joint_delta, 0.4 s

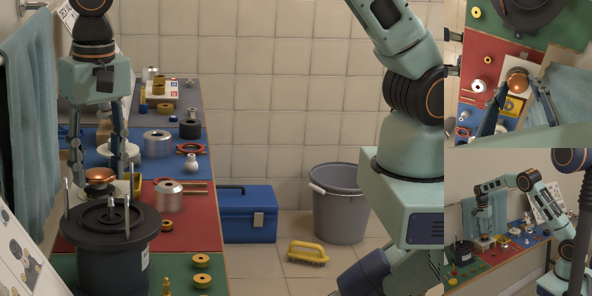R joints -18 34 -13 80 8 67 63, 583 98 99, 0 0 -100, 85 53 -1, 54. Torso joints 218. Base. Camera 466 1103 521, -7 -93 -36, -100 7 3

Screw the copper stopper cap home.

R432511394502568504959486
